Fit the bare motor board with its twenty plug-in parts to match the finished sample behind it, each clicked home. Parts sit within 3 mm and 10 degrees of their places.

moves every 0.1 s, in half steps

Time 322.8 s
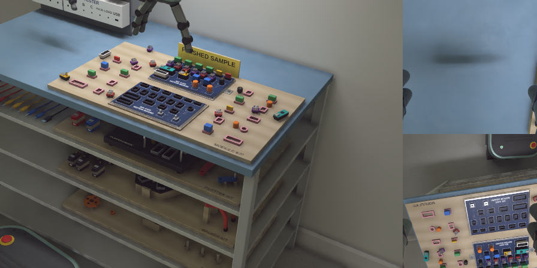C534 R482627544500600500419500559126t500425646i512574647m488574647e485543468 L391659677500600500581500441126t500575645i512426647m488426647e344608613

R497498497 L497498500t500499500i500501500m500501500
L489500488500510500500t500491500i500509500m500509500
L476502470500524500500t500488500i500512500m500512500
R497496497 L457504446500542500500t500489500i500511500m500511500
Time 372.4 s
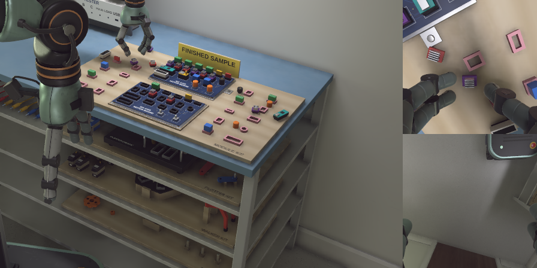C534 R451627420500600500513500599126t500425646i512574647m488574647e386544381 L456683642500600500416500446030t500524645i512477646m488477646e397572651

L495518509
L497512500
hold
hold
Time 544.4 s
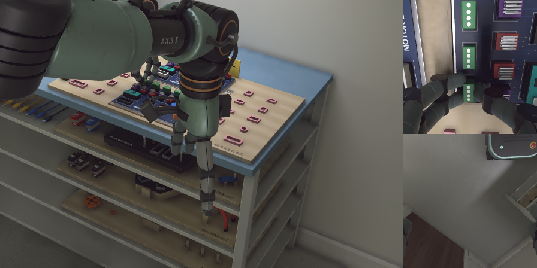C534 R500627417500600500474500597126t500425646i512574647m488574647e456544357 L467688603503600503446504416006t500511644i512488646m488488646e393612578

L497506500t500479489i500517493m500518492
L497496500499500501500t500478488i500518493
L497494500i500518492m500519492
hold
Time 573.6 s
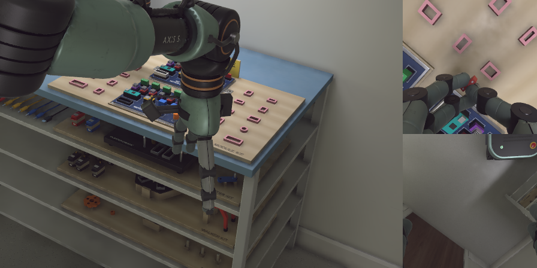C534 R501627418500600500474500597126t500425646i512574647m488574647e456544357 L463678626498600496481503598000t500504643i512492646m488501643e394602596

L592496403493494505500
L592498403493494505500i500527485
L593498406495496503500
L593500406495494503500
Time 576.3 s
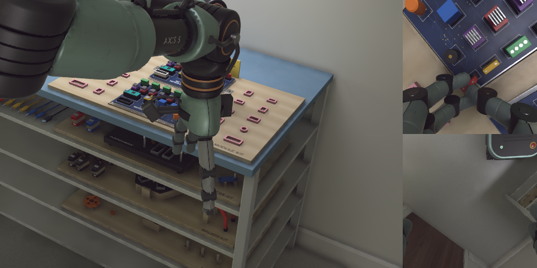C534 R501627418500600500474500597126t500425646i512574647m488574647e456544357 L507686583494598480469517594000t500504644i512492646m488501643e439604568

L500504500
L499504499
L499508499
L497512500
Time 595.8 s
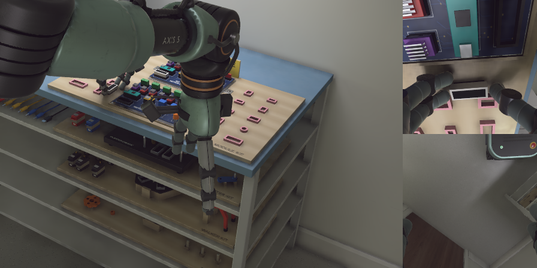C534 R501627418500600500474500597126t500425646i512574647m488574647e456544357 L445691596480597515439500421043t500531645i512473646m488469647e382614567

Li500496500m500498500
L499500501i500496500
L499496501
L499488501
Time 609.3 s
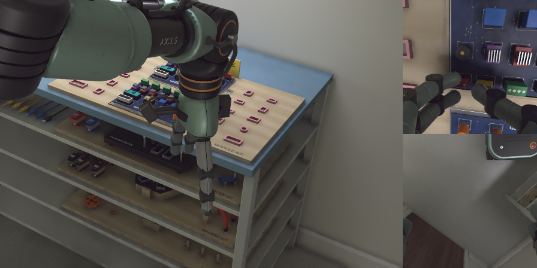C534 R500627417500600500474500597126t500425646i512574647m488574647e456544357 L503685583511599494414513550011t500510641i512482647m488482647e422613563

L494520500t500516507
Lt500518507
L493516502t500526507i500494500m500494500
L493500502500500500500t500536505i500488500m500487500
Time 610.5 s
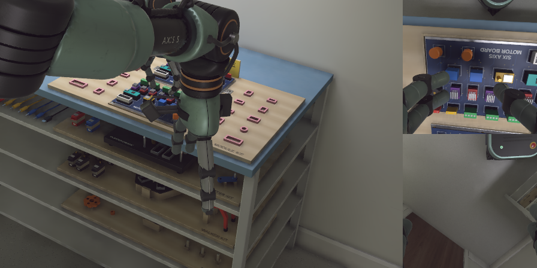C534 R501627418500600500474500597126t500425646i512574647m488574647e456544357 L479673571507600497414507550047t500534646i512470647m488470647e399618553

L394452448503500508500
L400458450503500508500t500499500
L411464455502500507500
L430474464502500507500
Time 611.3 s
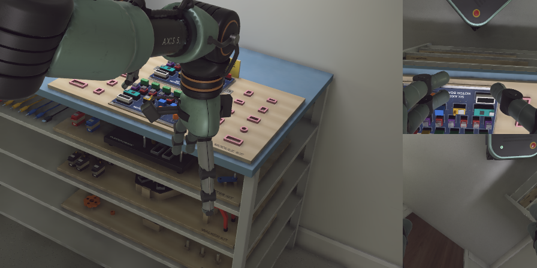C534 R501627417500600500474500597126t500425646i512574647m488574647e456544357 L453662557500600500413500550045t500532645i512469647m488470647e378614533

hold
hold
L497498500
hold
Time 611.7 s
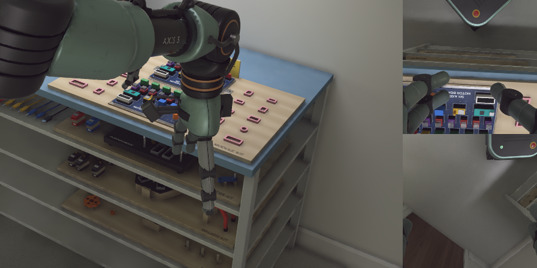C534 R501627418500600500474500597126t500425646i512574647m488574647e456544357 L453662557500600500413500550045t500532645i512469647m488470647e378614533

hold
hold
hold
hold
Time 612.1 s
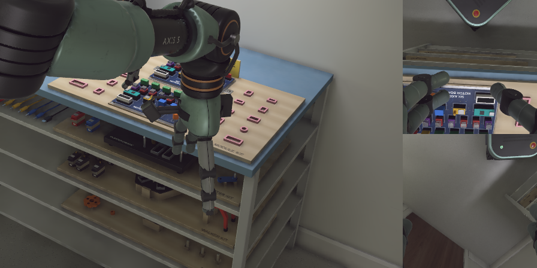C534 R501627418500600500474500597126t500425646i512574647m488574647e456544357 L453662557500600500413500550045t500532645i512469647m488470647e378614533

hold
hold
hold
hold
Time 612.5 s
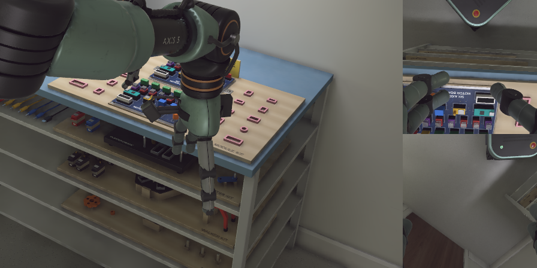C534 R501627418500600500474500597126t500425646i512574647m488574647e456544357 L453662557500600500413500550045t500532645i512469647m488470647e378614533

done
